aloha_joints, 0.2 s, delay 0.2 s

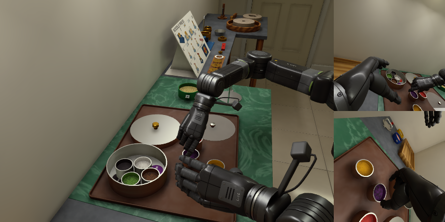R joints 94 51 -84 103 93 -55 -30, 527 -151 77, 26 -6 -96, 25 97 0, 43, tips 15 7 124, 15 86 125, 6 44 74, -10 40 66, -22 39 59. L joints 51 36 -10 120 68 -71 61, 500 121 260, 13 -86 -50, -97 0 -24, 96, tips 15 12 123, 21 -106 124, 4 -106 125, -13 -107 122, -28 -104 102. Torso joints 224. Camera 565 547 676, 4 -84 -54, -100 -5 -1
[0.894, 0.628, -0.176, 2.096, 1.188, -1.231, 1.062, 1.00, 0.015, 0.012, 0.123, 0.021, -0.106, 0.124, 0.004, -0.106, 0.125, -0.013, -0.107, 0.122, -0.028, -0.104, 0.102, 1.648, 0.898, -1.468, 1.802, 1.626, -0.957, -0.518, 0.45, 0.015, 0.007, 0.124, 0.015, 0.086, 0.125, 0.006, 0.044, 0.074, -0.010, 0.040, 0.066, -0.022, 0.039, 0.059, 0.224]

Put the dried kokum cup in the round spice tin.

[0.895, 0.627, -0.177, 2.096, 1.187, -1.231, 1.062, 1.00, 0.015, 0.012, 0.123, 0.021, -0.106, 0.124, 0.004, -0.106, 0.125, -0.013, -0.107, 0.122, -0.028, -0.104, 0.102, 1.631, 0.933, -1.467, 1.834, 1.632, -0.952, -0.530, 0.44, 0.015, 0.007, 0.124, 0.015, 0.086, 0.125, 0.006, 0.044, 0.074, -0.010, 0.041, 0.066, -0.022, 0.039, 0.060, 0.224]
